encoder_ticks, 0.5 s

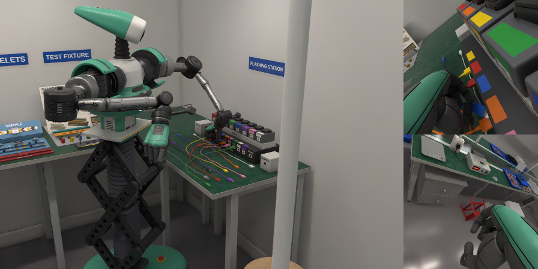R joints 96 78 -99 130 -123 108 -57, 376 -359 251, 0 0 -100, 26 -97 0, 8, tips 18 30 107, 18 64 108, 6 44 74, -10 40 66, -21 39 60. L joints 82 76 -123 101 -111 90 -2, 258 492 32, -1 11 -99, 80 -60 -8, 0, tips 11 -41 106, 19 -53 108, 7 -44 68, -10 -41 61, -22 -40 55. Torso joints 344. Base. Camera 935 -1410 763, -35 88 -32, 93 37 0
3146,2937,926,3528,653,3275,1398,8,18,30,107,18,64,108,6,44,74,-10,40,66,-21,39,60,2981,2911,654,3200,789,3077,2028,0,11,-41,106,19,-53,108,7,-44,68,-10,-41,61,-22,-40,55,344,0,0,2048

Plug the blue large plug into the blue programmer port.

3146,2936,926,3526,653,3275,1397,8,18,30,107,17,63,108,6,44,74,-10,40,66,-21,39,60,2982,2906,656,3192,792,3077,2026,0,19,-53,100,22,-42,102,6,-44,68,-10,-41,60,-21,-40,55,344,0,0,2048
